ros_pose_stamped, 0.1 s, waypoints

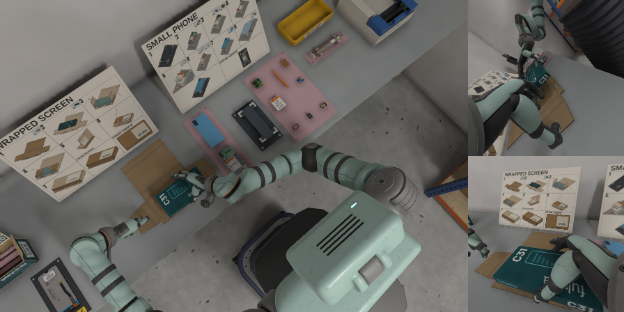R 495 138 853, 11 70 -71, 98 -18 -3, 81, tips -3 -2 102, 20 105 96, 3 91 104. L 514 315 826, -1 -19 -98, 7 98 -19, 35, tips 13 -6 94, 13 -72 95, 5 -36 62. Base. Camera 247 136 1984, 19 -17 -97, -69 -72 0
right_pose: {position: {x: 0.4953, y: 0.1382, z: 0.8531}, orientation: {x: -0.714, y: -0.587, z: -0.284, w: 0.254}}
right_gripper: {position: 0.0806}
right_thumb: {thumb_x: -0.0026, thumb_y: -0.0019, thumb_z: 0.1021}
right_index: {index_x: 0.0200, index_y: 0.1051, index_z: 0.0960}
right_middle: {middle_x: 0.0029, middle_y: 0.0905, middle_z: 0.1038}
left_pose: {position: {x: 0.5144, y: 0.3152, z: 0.8257}, orientation: {x: -0.037, y: -0.995, z: 0.096, w: 0.001}}
left_gripper: {position: 0.0351}
left_thumb: {thumb_x: 0.0126, thumb_y: -0.0064, thumb_z: 0.0942}
left_index: {index_x: 0.0127, index_y: -0.0720, index_z: 0.0949}
left_middle: {middle_x: 0.0049, middle_y: -0.0363, middle_z: 0.0625}
base: {forward: 0.0000, left: 0.0000, turn_left: 0.000}

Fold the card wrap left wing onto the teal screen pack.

right_pose: {position: {x: 0.5008, y: 0.1743, z: 0.8228}, orientation: {x: -0.694, y: -0.611, z: -0.274, w: 0.265}}
right_gripper: {position: 0.0726}
right_thumb: {thumb_x: -0.0017, thumb_y: 0.0113, thumb_z: 0.1034}
right_index: {index_x: 0.0201, index_y: 0.1055, index_z: 0.0957}
right_middle: {middle_x: 0.0029, middle_y: 0.0762, middle_z: 0.1051}
left_pose: {position: {x: 0.5149, y: 0.3187, z: 0.8298}, orientation: {x: -0.037, y: -0.994, z: 0.104, w: 0.003}}
left_gripper: {position: 0.0360}
left_thumb: {thumb_x: 0.0131, thumb_y: -0.0056, thumb_z: 0.0944}
left_middle: {middle_x: 0.0049, middle_y: -0.0363, middle_z: 0.0624}
base: {forward: 0.0008, left: 0.0007, turn_left: 0.000}
